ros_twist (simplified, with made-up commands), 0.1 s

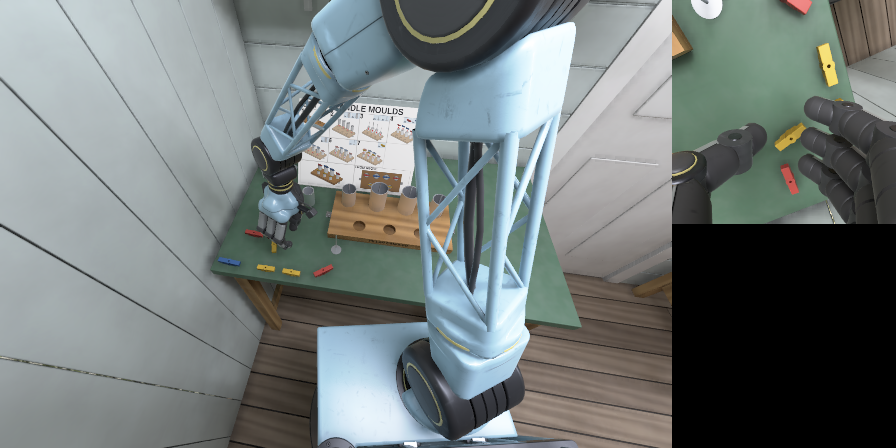R 463 323 84, -7 7 -100, -79 61 10, 30, tips 0 -28 176, 30 26 178, 0 25 178, -30 26 178. Base. Camera 12 200 746, 58 -3 -82, -5 -100 0

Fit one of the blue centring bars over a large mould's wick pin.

twist: {linear: {x: -0.062, y: 0.271, z: -0.053}, angular: {x: 0.03, y: -0.03, z: 0.58}}
gripper: {position: 0.030}
thumb: {thumb_x: 0.000, thumb_y: 0.000, thumb_z: 0.000}
index: {index_x: 0.000, index_y: 0.000, index_z: 0.000}
middle: {middle_x: 0.000, middle_y: 0.000, middle_z: 0.000}
ring: {ring_x: 0.000, ring_y: 0.000, ring_z: 0.000}
cmd_vel: {linear: {x: 0.000, y: 0.000}, angular: {z: 0.00}}
